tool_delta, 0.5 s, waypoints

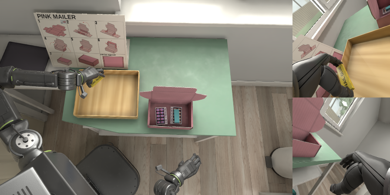R 190 981 -7, 28 89 36, 80 -43 43, 55, tips 13 6 104, 17 73 105, 4 74 106, -11 74 102, -23 74 92. L -250 932 361, -5 100 4, -70 0 -72, 69, tips 12 -1 105, 20 -83 106, 5 -82 105, -9 -36 47, -18 -35 43. Base. Camera 1829, 0 96 28, 100 0 0

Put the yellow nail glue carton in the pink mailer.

R500500500500500500499t500500500i500499500m500500500l499500499 L724476495505499581485t501478499i499508501m500514499r500500500l500500500 B500500500
